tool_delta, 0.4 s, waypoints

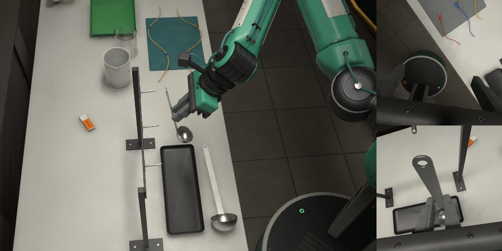R 16 879 619, -58 81 -8, -6 5 100, 15. L 216 763 113, 0 100 0, -78 0 63, 110. Camera 1120, 4 83 55, 100 -5 0

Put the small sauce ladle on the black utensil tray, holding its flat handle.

R450477529498472542485 L500501500500500500500
